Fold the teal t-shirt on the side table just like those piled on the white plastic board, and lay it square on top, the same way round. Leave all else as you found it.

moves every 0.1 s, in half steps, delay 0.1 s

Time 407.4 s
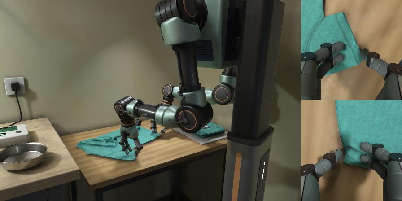C514 R511622560471594482429492570030t500476645i512523647m488523647e588559520 L480622497508597522580507440028t500523645i512478647m488478647e536558434

R502516498506502503500 L506518501501494506500
R502514498506500503500 L506516501502496504500
L504508500500496502500
R502504500 L502504498500498502500
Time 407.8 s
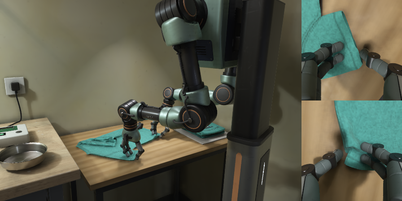C514 R511625560470594486429488570029t500477645i512523647m488523647e589558518 L481625497504597523582510443027t500522645i512478647m488478647e539557434

Rt500499501
Lt500502501
Rt500502501i500496500m500496500 Lt500498501i500504500m500505500
R500504502t500503501i500495500m500495500 L500504502t500497501i500505500m500506500
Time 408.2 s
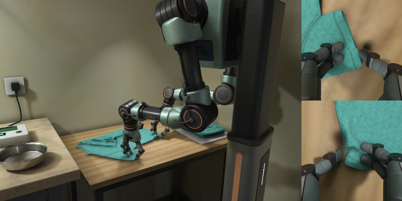C514 R511625560470594486429488570028t500477645i512522647m488522647e589559518 L481625497504597523582510444026t500521645i512479647m488479647e540557434

R497504506t500504500i500495500m500495500 L496504504t500496501i500505500m500506500
R495504507t500505500i500495500m500495500 L493504505t500496500i500505500m500506499
R493504507t500505500i500495500m500495500 L493504505t500495500i500505500m500506500
R493504505t500504500i500495500m500495500 L493504505t500495500i500505500m500506500
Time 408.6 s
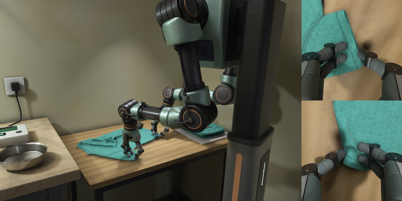C514 R510625561470594486429488570017t500482645i512516647m488516646e588559519 L480625498504597523582510444015t500518645i512485647m488486647e539557435

R495502506t500504500i500495500m500496500 L494504503t500495500i500505500m500505500
R496502504t500504500i500495500m500496500 L496502504t500495500i500505500m500506500
R496502504t500504501i500495500m500496501 L496502504t500495500i500505500m500505500
R498502504t500504500i500495500m500497501 L496502504t500495500i500505500m500505500
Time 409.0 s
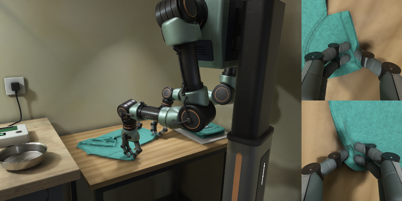C514 R509625562470594486429488570007t500486645i512511647m488510646e587559520 L479625499503597523582511444003t500512645i512491647m488492647e538557436

R498502504t500505500i500495500m500497501 L496502502t500495500i500505500m500505500
R498502504t500506500i500495500m500496501 L498502502t500495500i500506500m500505500
R498502504i500494500m500496501 L498502502t500495500i500506500m500505500
R498502502i500493499m500496500 Lt500494499m500501500
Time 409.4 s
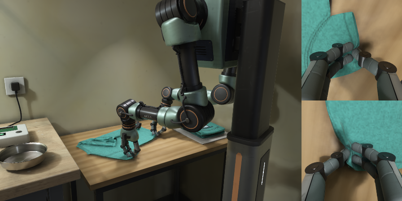C514 R509625563470594486429487570000t500489647i512507648m488506647e587559520 L478625499503597523582511444000t500509646i512496647m488496647e537557436

Rt500502499i500493499m500495500 Lt500493497i500505498m500504498
Rt500510496i500493497m500495498 Lt500482491i500513493m500513494
Rt500522489i500485492m500487493 Lt500473483i500521488m500521489
Rt500531482i500478487m500480489 Lt500471481i500521488m500524487
